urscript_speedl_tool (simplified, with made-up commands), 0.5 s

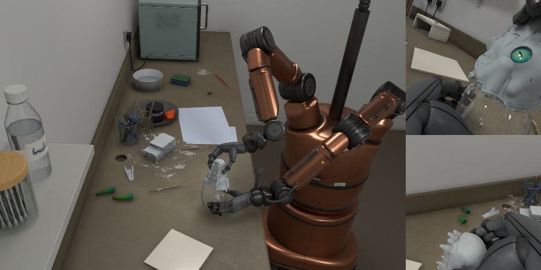R 78 794 998, -46 60 -66, -82 -1 57, 35, tips 12 13 104, 18 60 105, 3 62 106, -11 63 102. L 84 915 991, -85 24 47, 48 0 88, 78, tips 13 9 104, 18 -82 105, 3 -81 105, -11 -78 102. Camera 957, 2 56 83, 100 -4 0

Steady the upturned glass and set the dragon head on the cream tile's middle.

right: speedl(in_tool([0.036, 0.002, -0.026, 0.00, 0.00, 0.00]), a=5)
right: rq_move(189)
right: set_thumb([0.000, 0.000, 0.000])
right: set_index([0.000, 0.000, 0.000])
right: set_middle([0.000, 0.000, 0.000])
right: set_ring([0.000, 0.000, 0.000])
left: speedl(in_tool([0.000, 0.000, 0.000, 0.00, 0.00, 0.00]), a=5)
left: rq_move(55)
left: set_thumb([0.000, 0.000, 0.000])
left: set_index([0.000, 0.000, 0.000])
left: set_middle([0.000, 0.000, 0.000])
left: set_ring([0.000, 0.000, 0.000])
